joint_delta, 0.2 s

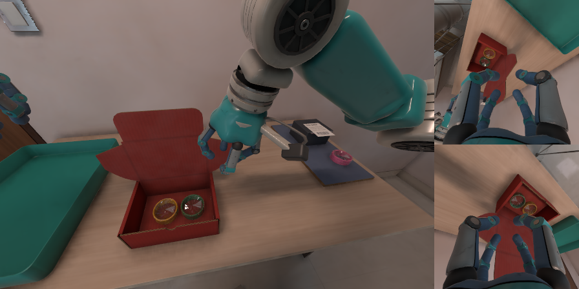R joints 33 32 -46 131 39 -107 7, 344 -130 1006, 25 12 -96, 37 91 21, 36, tips 0 -25 123, 24 0 123, 0 24 123, -24 0 123. L joints 51 51 -40 113 78 -86 -54, 446 173 1100, 14 -34 -93, 46 86 -24, 40, tips 0 29 123, 24 0 123, 0 -24 123, -24 0 123. Torso joints 592. Base. Head -23 38. Camera 155 -34 1199, 73 -31 -61, -39 -92 0

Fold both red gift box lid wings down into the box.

R535575494523585557448493t500502500i498500500m500498500r502500500 L518484488460524493411485t500496500i498500500m500502500r502500500 T501 B500500500
